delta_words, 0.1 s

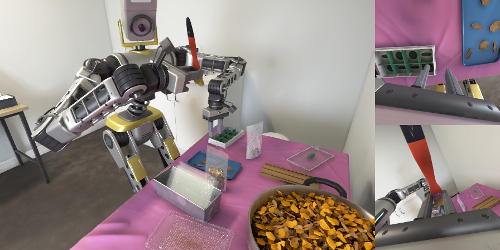R 16 123 620, 71 7 70, 67 25 -70, 25. L 111 447 871, 0 100 0, -84 0 -54, 39. Base. Camera 520, -1 42 91, 100 4 0

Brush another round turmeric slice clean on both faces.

R right 0 close 10 L left 17 up 8 near 42 cw 15 B500500500
